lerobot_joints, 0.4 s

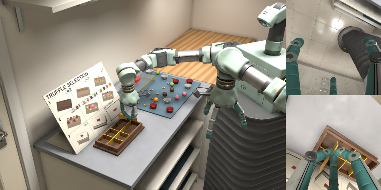R joints 77 40 -73 80 -139 123 136, 555 -274 936, -8 4 -100, 76 64 -4, 0, tips 0 -9 147, 6 4 146, -6 4 146. L joints 114 43 -85 113 -111 128 -62, 410 193 1158, 0 0 -100, 0 -100 0, 142, tips 0 82 147, 71 -41 147, -71 -41 147. Torso joints 380. Base. Camera 1008 903 1786, -35 -79 -50, -92 40 0
{"right_j1.pos": 77.2, "right_j2.pos": 40.2, "right_j3.pos": -72.8, "right_j4.pos": 80.5, "right_j5.pos": -139.4, "right_j6.pos": 122.8, "right_j7.pos": 136.2, "right_grip.pos": 0, "right_thumb_x.pos": 0.0, "right_thumb_y.pos": -8.6, "right_thumb_z.pos": 146.7, "right_index_x.pos": 5.9, "right_index_y.pos": 3.8, "right_index_z.pos": 145.9, "right_middle_x.pos": -5.8, "right_middle_y.pos": 3.9, "right_middle_z.pos": 145.5, "left_j1.pos": 114.0, "left_j2.pos": 42.9, "left_j3.pos": -84.7, "left_j4.pos": 113.0, "left_j5.pos": -110.9, "left_j6.pos": 128.3, "left_j7.pos": -62.3, "left_grip.pos": 100, "left_thumb_x.pos": 0.0, "left_thumb_y.pos": 82.0, "left_thumb_z.pos": 146.6, "left_index_x.pos": 71.1, "left_index_y.pos": -41.1, "left_index_z.pos": 146.5, "left_middle_x.pos": -71.1, "left_middle_y.pos": -41.0, "left_middle_z.pos": 146.5, "t1.pos": 380.0, "forward.pos": 0.0, "left.pos": 0.0, "turn_left.pos": 0.0}

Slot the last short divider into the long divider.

{"right_j1.pos": 76.6, "right_j2.pos": 37.0, "right_j3.pos": -72.3, "right_j4.pos": 76.3, "right_j5.pos": -140.4, "right_j6.pos": 121.8, "right_j7.pos": 138.7, "right_grip.pos": 7, "right_thumb_x.pos": 0.0, "right_thumb_y.pos": 10.6, "right_thumb_z.pos": 134.8, "right_index_x.pos": -8.7, "right_index_y.pos": -11.1, "right_index_z.pos": 133.5, "right_middle_x.pos": 8.2, "right_middle_y.pos": -11.0, "right_middle_z.pos": 133.6, "left_j1.pos": 114.0, "left_j2.pos": 43.0, "left_j3.pos": -84.6, "left_j4.pos": 113.0, "left_j5.pos": -110.9, "left_j6.pos": 128.3, "left_j7.pos": -62.2, "left_grip.pos": 100, "left_thumb_x.pos": 0.0, "left_thumb_y.pos": 82.0, "left_thumb_z.pos": 146.6, "left_index_x.pos": 71.1, "left_index_y.pos": -41.1, "left_index_z.pos": 146.5, "left_middle_x.pos": -71.1, "left_middle_y.pos": -41.0, "left_middle_z.pos": 146.5, "t1.pos": 380.0, "forward.pos": 0.1, "left.pos": 0.1, "turn_left.pos": 0.0}
